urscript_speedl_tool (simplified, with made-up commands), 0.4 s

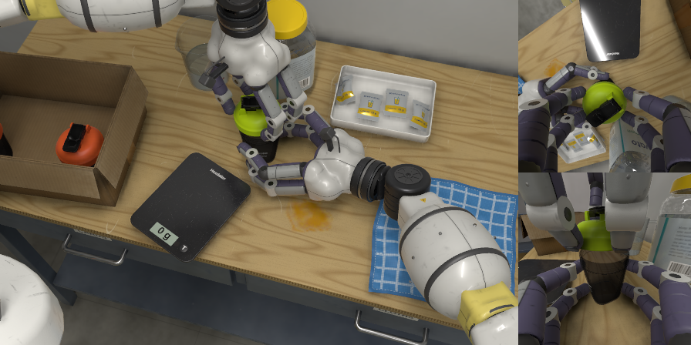R -27 1054 712, -81 24 54, 55 0 83, 78, tips 30 -52 234, 29 52 234, -29 48 234, -29 -46 234. L -37 949 718, 6 100 -3, -73 6 68, 78, tips 30 51 234, 29 -52 234, -29 -51 234, -29 51 234. Camera 1100, -3 86 51, 100 3 0

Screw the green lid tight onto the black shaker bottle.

right: speedl(in_tool([0.000, 0.000, 0.000, 0.00, 0.00, 0.00]), a=5)
right: rq_move(175)
right: set_thumb([0.000, 0.000, 0.000])
right: set_index([0.000, 0.000, 0.000])
right: set_middle([0.000, 0.000, 0.000])
right: set_ring([0.000, 0.000, 0.000])
left: speedl(in_tool([0.001, 0.003, 0.035, 0.04, -0.01, 0.00]), a=5)
left: rq_move(175)
left: set_thumb([0.000, 0.000, 0.000])
left: set_index([0.000, 0.000, 0.000])
left: set_middle([0.000, 0.000, 0.000])
left: set_ring([0.000, 0.000, 0.000])
